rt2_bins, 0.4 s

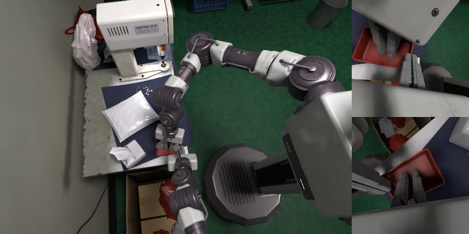R 486 -172 5, 14 33 -93, 93 -38 0, 12. L 431 -170 22, -7 -70 -71, -100 10 0, 1. Camera 478 28 868, -5 -38 -92, -99 15 -1

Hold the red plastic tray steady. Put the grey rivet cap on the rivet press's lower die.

0 128 128 131 128 128 128 235 128 128 128 128 128 128 255
